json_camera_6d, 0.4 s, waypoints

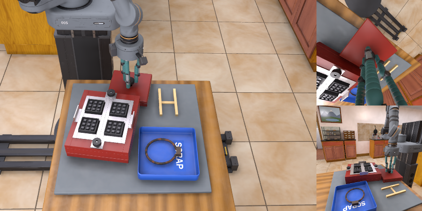R -110 -97 1419, -5 68 73, 20 -71 68, 34. Base. Camera 1895, 5 -68 -73
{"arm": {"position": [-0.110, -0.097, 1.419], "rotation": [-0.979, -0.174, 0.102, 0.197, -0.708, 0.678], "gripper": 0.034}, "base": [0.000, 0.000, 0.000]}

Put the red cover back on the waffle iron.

{"arm": {"position": [-0.110, -0.170, 1.318], "rotation": [-0.980, -0.171, 0.106, 0.197, -0.707, 0.679], "gripper": 0.025}, "base": [0.000, 0.000, 0.000]}
